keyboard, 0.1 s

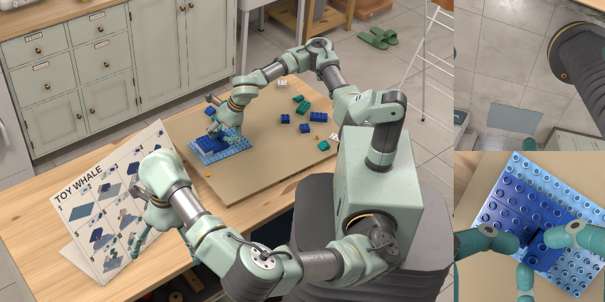R -16 1285 1444, -34 93 10, 79 23 57, 29, tips 0 -19 130, 22 10 133, -22 8 132. L -126 1054 813, 0 100 0, 10 0 99, 142, tips 0 82 147, 71 -41 147, -71 -41 147. Base. Camera 2253, 1 68 73, 100 -1 0

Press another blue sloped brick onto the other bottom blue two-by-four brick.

R> a1 f6 x15
